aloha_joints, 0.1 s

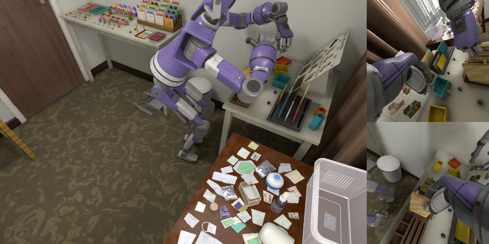R joints 99 26 -63 122 81 -93 18, 361 11 886, -22 -25 -94, 25 92 -30, 5, tips 15 36 124, 23 56 125, 6 55 124, -10 43 56. L joints 81 54 -28 114 89 -76 -15, 501 162 953, 9 -15 -98, -49 85 -17, 20, tips 16 -29 124, 23 -64 126, 7 -64 125, -10 -40 66. Torso joints 330. Base. Camera 295 -1087 1590, -21 64 -74, 96 28 -3
[1.410, 0.944, -0.492, 1.993, 1.550, -1.327, -0.260, 0.21, 0.016, -0.029, 0.124, 0.023, -0.064, 0.126, 0.007, -0.064, 0.125, -0.010, -0.040, 0.066, 1.727, 0.452, -1.103, 2.124, 1.408, -1.627, 0.313, 0.05, 0.015, 0.036, 0.124, 0.023, 0.056, 0.125, 0.006, 0.055, 0.124, -0.010, 0.043, 0.056, 0.330, 0.000, 0.000, 0.000]

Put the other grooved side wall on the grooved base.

[1.410, 0.944, -0.492, 1.993, 1.550, -1.327, -0.260, 0.21, 0.016, -0.029, 0.124, 0.023, -0.064, 0.126, 0.007, -0.065, 0.125, -0.010, -0.040, 0.066, 1.716, 0.443, -1.117, 2.115, 1.397, -1.623, 0.309, 0.00, 0.015, 0.050, 0.119, 0.023, 0.050, 0.123, 0.006, 0.049, 0.122, -0.010, 0.043, 0.056, 0.330, 0.000, 0.000, 0.000]
